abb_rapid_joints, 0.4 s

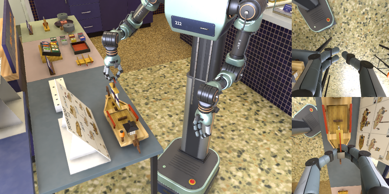R joints -13 43 128 41 -103 54, 345 -346 285, 4 -2 -100, 88 -48 4, 9, tips 0 -14 145, 12 7 146, -12 16 146. L joints -6 -5 111 -5 -105 -118, 381 215 194, 0 -1 -100, 45 89 0, 5, tips 0 12 146, 12 -10 146, -12 -11 146. Torso joints 928. Base. Camera 1190 508 1024, -64 -48 -59, -59 81 -2
T_ROB_R: MoveAbsJ [-13.5,42.9,127.6,41.3,-102.7,53.8], vmax, fine, tool0;
T_ROB_R: g_MoveTo 8.7;
T_ROB_R: Set_thumb [0.0,-14.3,144.7];
T_ROB_R: Set_index [11.5,7.4,146.2];
T_ROB_R: Set_middle [-11.5,15.6,146.2];
T_ROB_L: MoveAbsJ [-6.0,-5.0,111.0,-4.8,-104.7,-118.3], vmax, fine, tool0;
T_ROB_L: g_MoveTo 5.4;
T_ROB_L: Set_thumb [0.0,12.0,145.8];
T_ROB_L: Set_index [11.5,-10.3,146.4];
T_ROB_L: Set_middle [-11.5,-10.6,146.3];
Set_torso [928.0];
Set_base [0.0,0.0,0.0];

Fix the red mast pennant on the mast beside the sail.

T_ROB_R: MoveAbsJ [-12.7,39.0,126.0,37.3,-104.6,50.8], vmax, fine, tool0;
T_ROB_R: g_MoveTo 0.0;
T_ROB_R: Set_thumb [0.0,8.1,133.5];
T_ROB_R: Set_index [11.5,-10.5,137.3];
T_ROB_R: Set_middle [-11.5,-3.2,138.3];
T_ROB_L: MoveAbsJ [-6.0,-5.0,111.0,-4.8,-104.7,-118.4], vmax, fine, tool0;
T_ROB_L: Set_thumb [0.0,12.1,145.5];
T_ROB_L: Set_index [11.5,-10.5,146.4];
T_ROB_L: Set_middle [-11.5,-10.0,146.4];
Set_base [0.0,-0.1,0.0];
